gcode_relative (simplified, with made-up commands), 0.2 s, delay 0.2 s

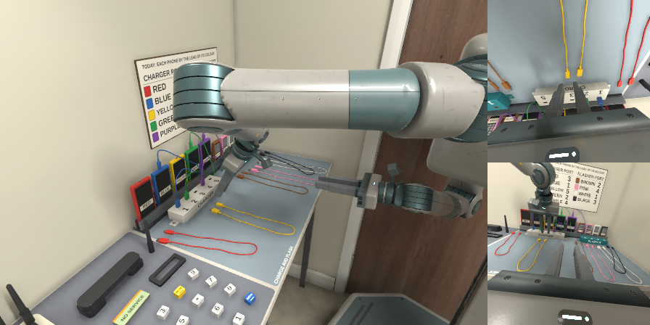R 371 133 113, 96 28 -10, 28 -96 1, 26. L 616 344 69, 42 18 -89, -39 92 0, 23. Base. Camera 7 815 569, 64 -61 -46, -69 -72 -1

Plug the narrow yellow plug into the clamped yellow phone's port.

T2 G91 G1 X0.0 Y0.2 Z-11.5 A1.7 B-4.9 C-1.7 S22.7
